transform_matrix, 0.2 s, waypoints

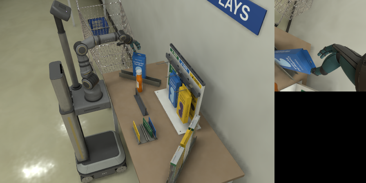R 477 133 313, 34 -30 -89, 67 75 0, 45, tips 13 10 105, 20 68 106, 6 68 105. Base. Camera 23 -1406 1344, 20 71 -68, 95 -30 -3
matrix: -0.662 0.666 0.344 0.477 0.594 0.746 -0.301 0.133 -0.457 0.005 -0.889 0.313; gripper: 0.045; thumb: 0.013 0.010 0.105; index: 0.020 0.068 0.106; middle: 0.006 0.068 0.105
base: 0.000 0.000 0.000

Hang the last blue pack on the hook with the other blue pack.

matrix: -0.669 0.660 0.343 0.475 0.588 0.751 -0.301 0.137 -0.456 0.000 -0.890 0.310; thumb: 0.013 0.011 0.105; index: 0.020 0.068 0.105; middle: 0.005 0.068 0.105
